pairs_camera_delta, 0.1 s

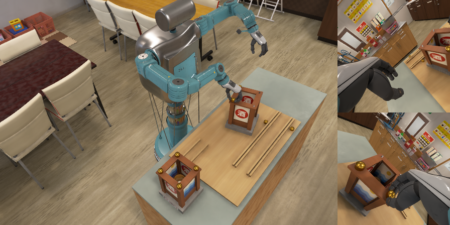R 370 -78 1468, 9 68 73, 91 25 -35, 18, tips 15 32 123, 24 64 125, 6 64 124. L 548 -368 1579, 9 69 72, -72 -45 52, 35, tips 15 -22 124, 24 -72 125, 6 -71 125. Base. Camera 2101, -10 -68 -73

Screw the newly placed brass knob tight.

R: position x=+1 y=+0 z=+0 rotation rx=+2.7 ry=+19.4 rz=+20.7 grip=-15 thumb thumb_x=+2 thumb_y=+14 thumb_z=-4 index index_x=-1 index_y=-8 index_z=-2 middle middle_x=+0 middle_y=-6 middle_z=-2 | L: position x=+0 y=+0 z=+0 grip=-1 thumb thumb_x=+0 thumb_y=+1 thumb_z=+0 index index_x=+0 index_y=+0 index_z=+0 middle middle_x=+0 middle_y=+0 middle_z=+0 | base forward=+0 left=+0 turn_left=+0.0
